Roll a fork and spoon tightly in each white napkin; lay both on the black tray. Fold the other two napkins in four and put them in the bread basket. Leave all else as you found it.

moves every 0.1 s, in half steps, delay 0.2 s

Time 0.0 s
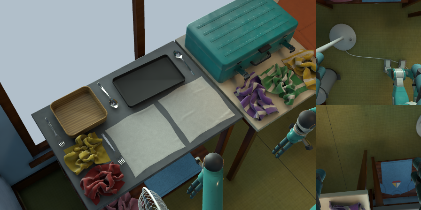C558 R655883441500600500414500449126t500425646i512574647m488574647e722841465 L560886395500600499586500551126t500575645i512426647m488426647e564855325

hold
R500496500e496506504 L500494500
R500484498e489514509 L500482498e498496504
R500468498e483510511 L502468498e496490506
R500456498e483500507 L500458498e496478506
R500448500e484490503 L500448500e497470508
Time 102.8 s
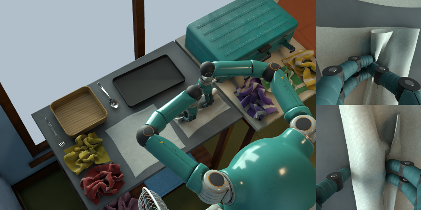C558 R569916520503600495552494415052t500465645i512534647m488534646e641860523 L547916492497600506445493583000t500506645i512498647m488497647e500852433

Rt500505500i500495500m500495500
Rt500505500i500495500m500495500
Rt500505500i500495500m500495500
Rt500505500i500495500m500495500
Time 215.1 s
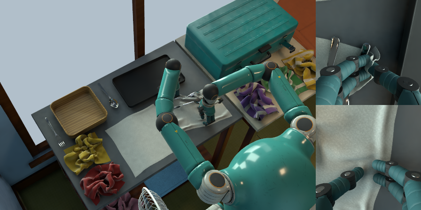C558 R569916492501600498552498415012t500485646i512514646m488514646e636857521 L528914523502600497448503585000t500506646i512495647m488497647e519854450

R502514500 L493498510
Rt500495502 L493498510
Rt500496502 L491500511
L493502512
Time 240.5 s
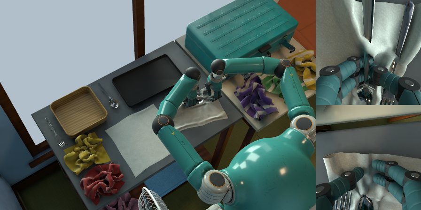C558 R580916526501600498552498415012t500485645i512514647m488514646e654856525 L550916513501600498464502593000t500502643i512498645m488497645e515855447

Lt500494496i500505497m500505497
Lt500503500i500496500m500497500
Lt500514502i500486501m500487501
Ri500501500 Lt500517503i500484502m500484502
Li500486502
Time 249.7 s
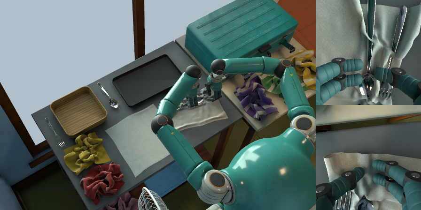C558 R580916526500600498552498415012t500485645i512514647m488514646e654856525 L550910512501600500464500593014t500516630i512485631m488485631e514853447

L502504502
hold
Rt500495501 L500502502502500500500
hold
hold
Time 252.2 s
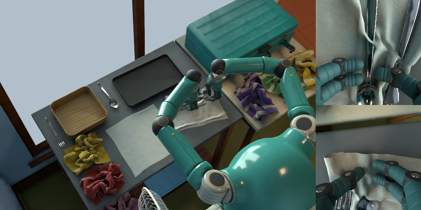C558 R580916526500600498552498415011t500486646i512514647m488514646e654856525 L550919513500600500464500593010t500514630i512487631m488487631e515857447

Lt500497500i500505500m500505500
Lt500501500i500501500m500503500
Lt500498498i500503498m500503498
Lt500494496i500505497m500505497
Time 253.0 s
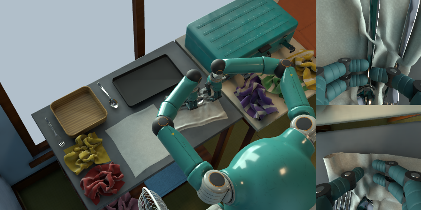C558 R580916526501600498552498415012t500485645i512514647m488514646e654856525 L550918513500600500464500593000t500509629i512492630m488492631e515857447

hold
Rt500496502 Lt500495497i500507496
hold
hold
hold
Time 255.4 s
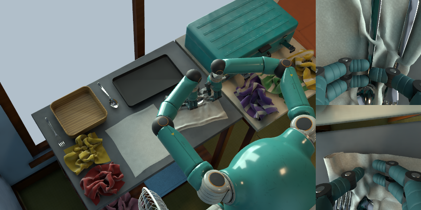C558 R580916526501600498552498415012t500485645i512514646m488514646e654856525 L550918513500600500464500593000t500509629i512493630m488493629e515857447

L496504500
L492504497
L490504497i500503498
L490502497
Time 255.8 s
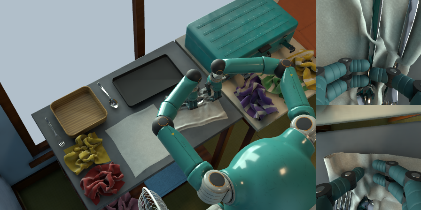C558 R580916526500600498552498415012t500485645i512514646m488514646e654856525 L550918513500600500464500593000t500510629i512493630m488493629e515857447

L490502497498498500500
L488502497m500500501
L488502497
L488500497
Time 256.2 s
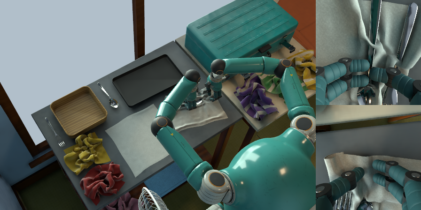C558 R580916526500600498552498415012t500485645i512514646m488514646e654856525 L549918512500600500464500593000t500510629i512493630m488494629e514856446

L488500497
L490500497t500497499i500500501m500502500
L492500497m500502499
L490500497i500500501
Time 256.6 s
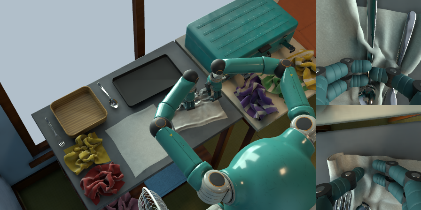C558 R580916526501600498552498415012t500485645i512514646m488514646e654856525 L547918511500600499463501593000t500509629i512496628m488493630e512856445

L490500497t500497498i500501500m500503499
L488500497t500496498m500504499
L488500497i500502499
L490500497t500495497i500502499m500505498
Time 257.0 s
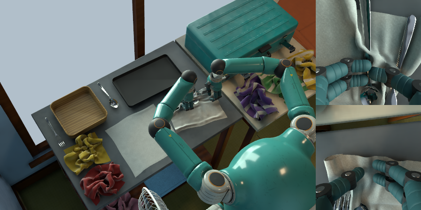C558 R580916526501600498552498415012t500485645i512514646m488514646e654856525 L545917511500600499463500593000t500509630i512496629m488493631e511856444

L490500497
L488500497t500494497i500503499m500507497
L488500495
L502502502500500500500t500493495i500503499m500508496
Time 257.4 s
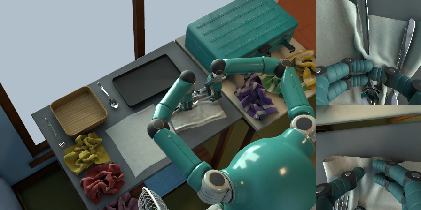C558 R580916526500600498552498415012t500485645i512514646m488514646e653856525 L543917510500600499464501593000t500508630i512497629m488493631e510856443

hold
Lt500492495i500503499m500509495
Rt500495501
hold
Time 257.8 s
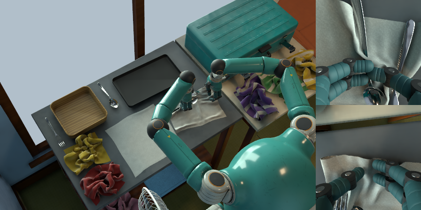C558 R580916526501600498552498415012t500485645i512514646m488514646e653856525 L543917510500600499464501593000t500507629i512498628m488493631e510856443

hold
L498502500
Rt500496502 L496502498
Ri500500501 L494502494
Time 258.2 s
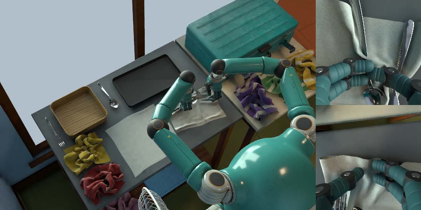C558 R580916526501600498552498415012t500485645i512514646m488514646e653856525 L543917510500600500464500593000t500507630i512499629m488493632e510856443

R502512500 L492500493
L492500493
Rt500497502 L490500493
Ri500501501 L490502493
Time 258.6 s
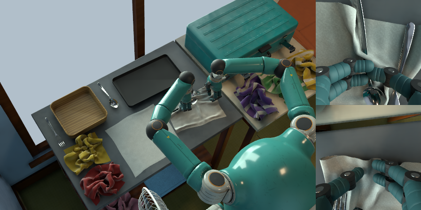C558 R580916526501600498552498415012t500484645i512513646m488514646e653856525 L543917509500600500464500593000t500507630i512499629m488493632e509856442

L500502502500500500500
L500502504
hold
Ri500502500
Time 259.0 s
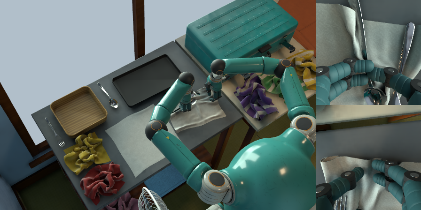C558 R580916526501600498552498415012t500485645i512513647m488514646e653856525 L542917508500600500464500593000t500507630i512499629m488493632e508856442

hold
hold
hold
hold
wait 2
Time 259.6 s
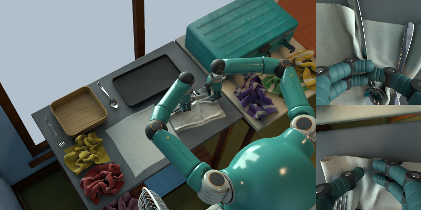C558 R580916526500600498552498415012t500485645i512514646m488514646e653856525 L542917508500600500464500593000t500507630i512499629m488493632e508856442

hold
hold
Ri500501501
hold
hold
hold
Rt500497501
hold
hold
hold
R502512502
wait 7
Ri500501500
hold
hold
Rt500498502
Ri500500501
Rt500497502
R504512500
hold
hold
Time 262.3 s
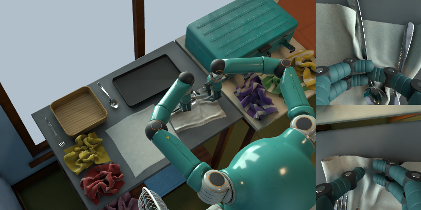C558 R580916526501600498552498415012t500485646i512514647m488514646e653856525 L542917508500600500464500593000t500507630i512499629m488493632e508856442

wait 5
Rt500496501
hold
hold
Ri500500499
Rt500497501
hold
hold
Ri500500501
hold
hold
hold
hold
Ri500501500
hold
hold
Ri500501501
hold
Rt500497502
L502502504t500495496i500500499m500506496
L506504506t500503499i500492501m500498498
Ri500502501 L508504507t500510501i500486502m500491499
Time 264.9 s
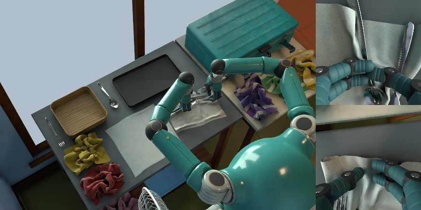C558 R580916526501600498552498415012t500485645i512513646m488514646e653856525 L542917508500600500464500593000t500507630i512499629m488493632e508856442

L508502505t500512501i500486502m500490499
L506500504t500509500i500489501m500490500
Li500495500m500495500
Li500498500m500499500
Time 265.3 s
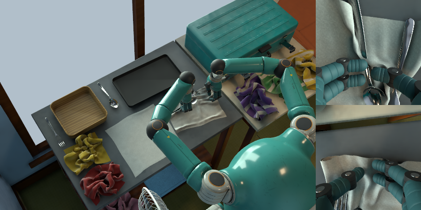C558 R580916526501600498552498415011t500485645i512514647m488514646e653856525 L543918509500600500464500593009t500514630i512488630m488487630e509856443

L500502500
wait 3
L500500502
L498492502
Rt500496501 L498482502
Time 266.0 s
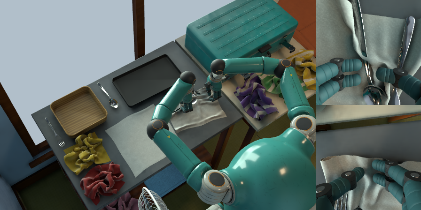C558 R580916526501600498552498415011t500485645i512514647m488514646e653856525 L544918509500600500464500593018t500519629i512483630m488483630e510856443

L496470502
Ri500502500 L494462500
L492460501
L490468501
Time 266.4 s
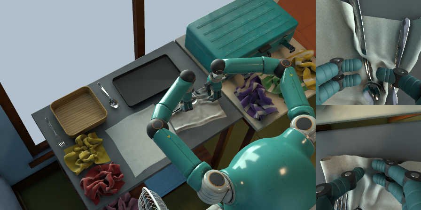C558 R580916526501600498552498415012t500485645i512514647m488514646e653856525 L543914510500600500464500593018t500519629i512483630m488483630e509855443

L488480503
Ri500502501 L486490505498502502500
L483496507498504502500
L481498509500504500500
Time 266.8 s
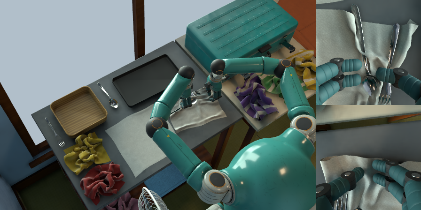C558 R580916526501600498552498415012t500485645i512514646m488514646e653856525 L541907510500600500464500593018t500519629i512483630m488483630e509851442

Rt500496502 L477498510500504500500
L475498514500506500500
L473498516
L471498518500504500500
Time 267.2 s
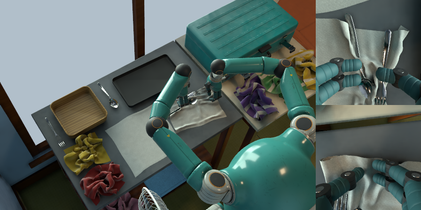C558 R580916526501600498552498415012t500485645i512514646m488514646e653856525 L537906511500600499467500594018t500519629i512483630m488483630e509850442

L469500518500504500500
Ri500502501 L469500518500504502500
L477500514500504502500
hold
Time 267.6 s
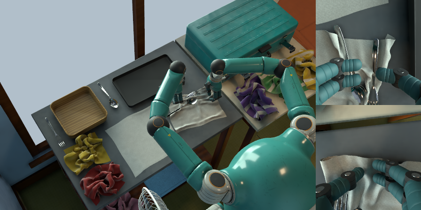C558 R580916526501600498552498415012t500485645i512514646m488514646e653856525 L531906515500600499470501595018t500519629i512483630m488483630e510850443

hold
hold
hold
Rt500497502
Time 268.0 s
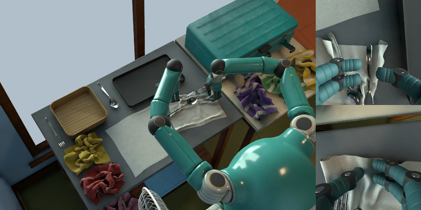C558 R580916526501600498552498415012t500485645i512514646m488514646e653856525 L528906516499600499472501596018t500519629i512483630m488483630e511850444

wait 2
Ri500501501
Rt500496502
hold
R500500502500500500500t500494502i500503501m500502500
R502492500496500496500t500484501i500513501m500511500
R504482498490502493500t500479500i500517500m500514500 L500500502
R503468492487502491500t500488499i500512499
R499458492485500489500t500497499i500505499
